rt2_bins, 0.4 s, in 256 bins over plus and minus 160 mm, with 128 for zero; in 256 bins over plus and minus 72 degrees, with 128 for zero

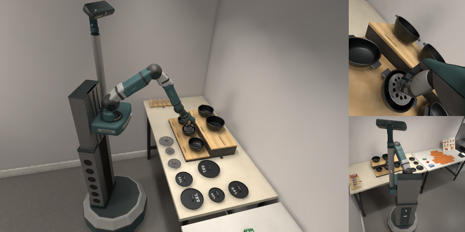R 584 263 97, 0 -1 -100, 90 44 -1, 2, tips 16 37 124, 23 51 125, 6 57 126. Base. Camera 538 -1120 1151, -5 82 -57, 99 11 7

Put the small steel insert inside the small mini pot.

0 128 128 105 128 128 128 255 127 128 128 128 129 128 128 128 128 128 128 128
